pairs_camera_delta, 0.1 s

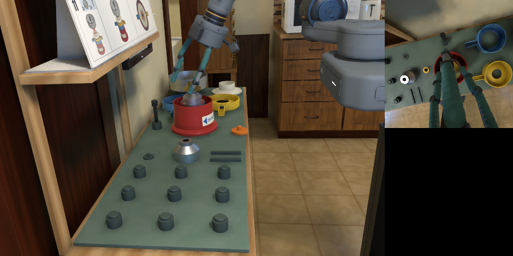R -18 -136 1073, -38 83 40, -35 -53 77, 67. Camera 434, -6 -92 -38

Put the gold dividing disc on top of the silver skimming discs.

position x=+1 y=+12 z=+4 rotation rx=-0.2 ry=+0.0 rz=+0.3 grip=-12
